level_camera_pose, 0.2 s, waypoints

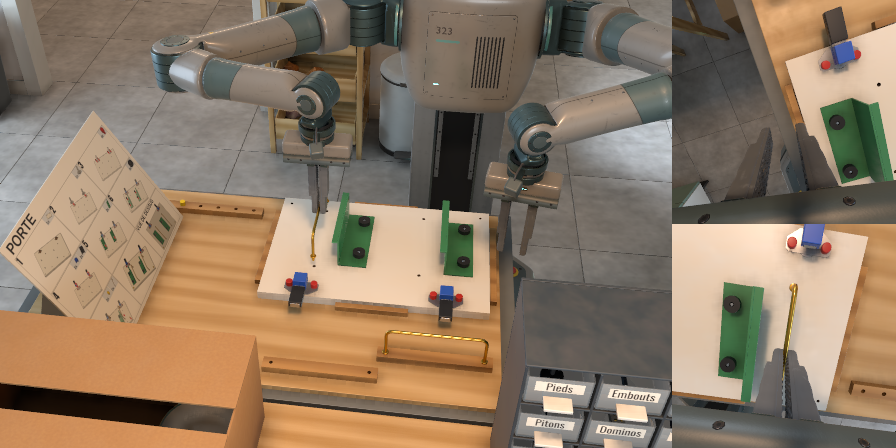R -42 1020 1266, 0 100 1, -99 0 14, 5. L 323 1006 1127, 0 100 0, -95 0 31, 30. Base. Camera 1935, -1 65 76, 100 1 0
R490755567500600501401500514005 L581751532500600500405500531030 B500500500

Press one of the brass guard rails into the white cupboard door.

R490755566500600501401500514000 B500499500
